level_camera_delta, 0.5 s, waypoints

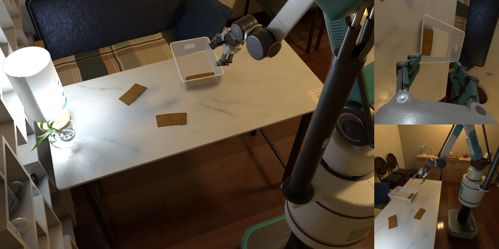R 104 962 1188, -28 81 51, -11 -55 83, 83. Camera 1926, -2 77 64, 100 3 0

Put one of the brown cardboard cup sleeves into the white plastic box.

R357531412461492540500
